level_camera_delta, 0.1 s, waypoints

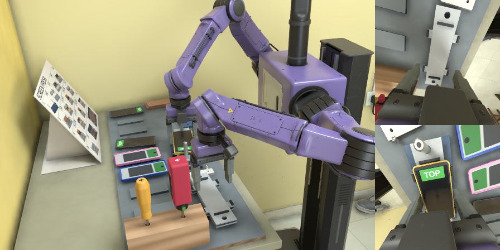R -52 596 1096, 0 100 0, -100 0 -9, 71. L 32 564 798, 0 100 0, 96 0 29, 77. Base. Camera 662, -3 45 89, 100 6 0

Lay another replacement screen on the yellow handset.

R500494500500499500500 L499500500500499500500 B500500500
